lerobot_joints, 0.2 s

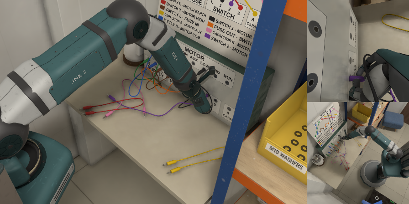R joints 31 66 82 1 130, 661 -337 875, 87 2 -49, -43 -46 -78, 1, tips 17 34 106, 18 59 107, 6 43 69. Torso joints 759. Base. Camera -258 -393 1717, 69 19 -70, 27 -96 1
{"j1.pos": 30.7, "j2.pos": 66.3, "j3.pos": 82.4, "j4.pos": 0.7, "j5.pos": 129.5, "grip.pos": 2, "thumb_x.pos": 17.1, "thumb_y.pos": 34.5, "thumb_z.pos": 106.3, "index_x.pos": 18.4, "index_y.pos": 58.8, "index_z.pos": 107.4, "middle_x.pos": 6.1, "middle_y.pos": 43.2, "middle_z.pos": 69.0, "t1.pos": 759.5, "forward.pos": 0.0, "left.pos": 0.0, "turn_left.pos": 0.0}

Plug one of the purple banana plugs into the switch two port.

{"j1.pos": 30.7, "j2.pos": 66.4, "j3.pos": 82.5, "j4.pos": 0.6, "j5.pos": 129.6, "grip.pos": 11, "thumb_x.pos": 18.3, "thumb_y.pos": 29.6, "thumb_z.pos": 107.1, "index_x.pos": 17.7, "index_y.pos": 64.8, "index_z.pos": 107.5, "middle_x.pos": 6.1, "middle_y.pos": 43.4, "middle_z.pos": 72.8, "t1.pos": 759.5, "forward.pos": -0.1, "left.pos": 0.0, "turn_left.pos": 0.0}
